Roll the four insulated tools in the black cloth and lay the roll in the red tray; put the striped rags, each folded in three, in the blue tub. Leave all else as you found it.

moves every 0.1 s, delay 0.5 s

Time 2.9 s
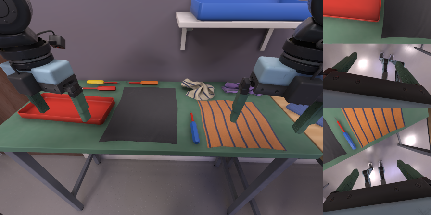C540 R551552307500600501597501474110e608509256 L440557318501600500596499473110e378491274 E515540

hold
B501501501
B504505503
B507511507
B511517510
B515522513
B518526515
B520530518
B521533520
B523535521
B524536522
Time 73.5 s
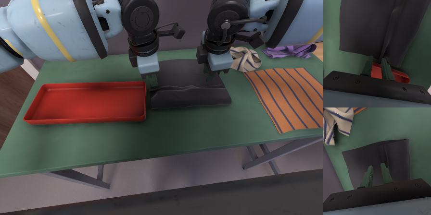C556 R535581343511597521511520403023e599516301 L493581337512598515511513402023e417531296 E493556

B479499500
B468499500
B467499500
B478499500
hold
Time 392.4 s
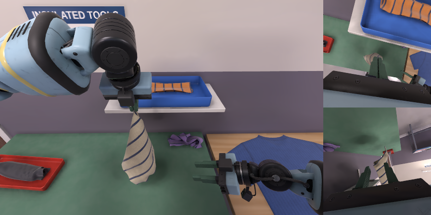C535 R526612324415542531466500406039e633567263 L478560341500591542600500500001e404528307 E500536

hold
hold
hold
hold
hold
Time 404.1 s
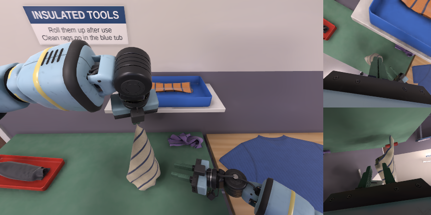C535 R510631336409521536463500407030e612602262 L478572341489591541597500526001e408531309 E500536

hold
hold
hold
hold
hold
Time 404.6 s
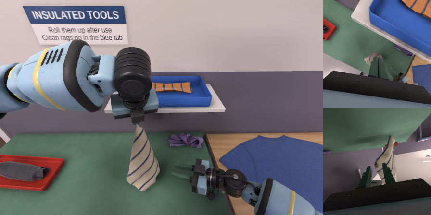C535 R510631336409521536463500407030e612602262 L478572341489591541597500526001e408531309 E500536

hold
hold
hold
hold
hold
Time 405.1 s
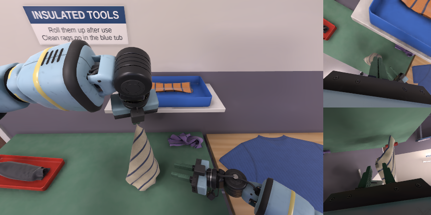C535 R510631336409521536463500407030e612602262 L478572341489591541597500526001e408531309 E500536

hold
hold
hold
hold
hold
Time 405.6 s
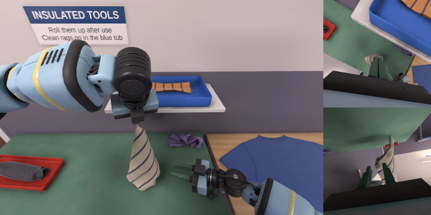C535 R510631336409521536463500407030e612602262 L478572341489591541597500526001e408531309 E500536

hold
hold
hold
hold
hold
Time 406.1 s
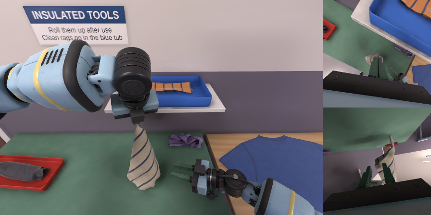C535 R510631336409521536463500407030e612602262 L478572341489591541597500526001e408531309 E500536

hold
hold
hold
hold
hold
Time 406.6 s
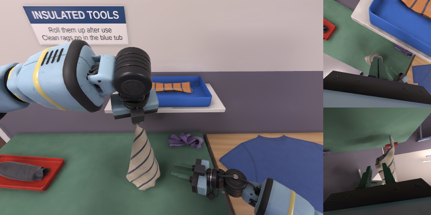C535 R510631336409521536463500407030e612602262 L478572341489591541597500526001e408531309 E500536

hold
hold
hold
R498501502500498501500
R496501505500495502495
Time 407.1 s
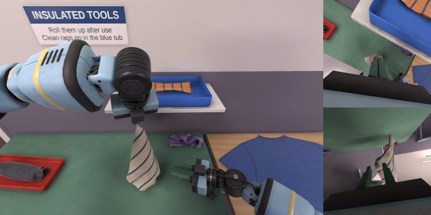C535 R510631336409521536463500407030e612602262 L478572341489591541597500526001e408531309 E500536

R494500509501492503500
R492500512501489505496 L500500500
R491500514501487506500
R491500514501486506497
R489500514501487505500
R487501513501488504500
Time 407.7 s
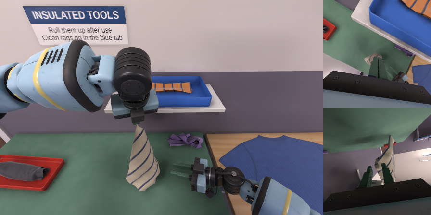C535 R508631337407519532468499405025e610604263 L478572341489591541597500526001e408531309 E500536

R486500511501490504500
R484500509501493503500
R482500507
R483500505500499500500
R487500503
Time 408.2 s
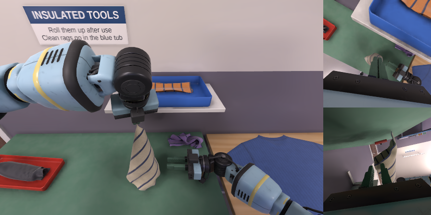C535 R503631344401509509491499400020e596607273 L478572341489591541597500526001e408531309 E500536

R491500502
hold
hold
R500500500
hold
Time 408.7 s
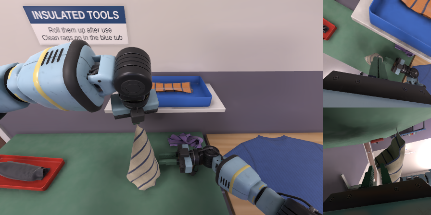C535 R495631349400505500500500400020e583607282 L478572341489591541597500526001e408531309 E500536

hold
hold
hold
hold
hold
